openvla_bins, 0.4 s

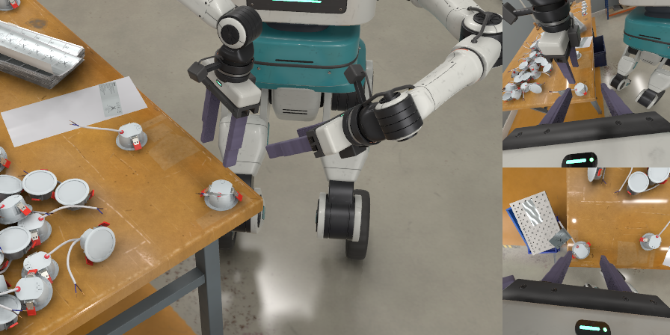R -61 -37 1540, -16 77 61, -55 -59 59, 69. L 68 -45 1462, -62 13 78, 70 -37 61, 72. Camera 1166, -1 -72 -70

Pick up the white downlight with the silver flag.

140 153 143 126 138 141 138 124 147 125 179 75 115 144
